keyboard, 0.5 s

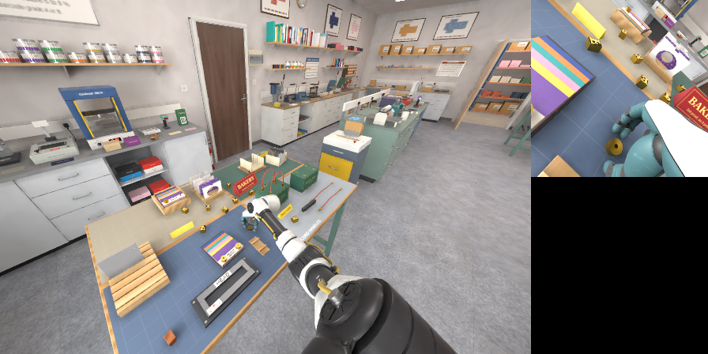R -76 696 620, 0 100 0, -81 0 58, 40, tips 15 19 124, 24 74 125, 7 74 125, -10 41 66, -21 39 60. Base. Head -46 32. Camera 712, 0 54 84, 100 0 0

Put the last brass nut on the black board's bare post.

> f1 x9 thumb 0 4 0 index 0 -5 0 middle 0 -5 0
